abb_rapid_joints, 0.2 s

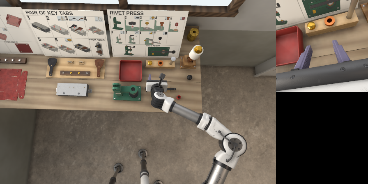R joints -28 96 -102 98 -131 62 81, 437 649 77, 33 63 -70, 88 -47 -1, 53. Torso joints 597. Camera 230 450 1066, 8 16 -98, 89 -45 -1
MoveAbsJ [-28.4,95.9,-101.6,98.1,-131.3,62.2,80.5], vmax, fine, tool0;
g_MoveTo 52.6;
Set_torso [597.2];

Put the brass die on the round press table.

MoveAbsJ [-34.1,95.0,-100.8,87.3,-128.6,60.0,75.2], vmax, fine, tool0;
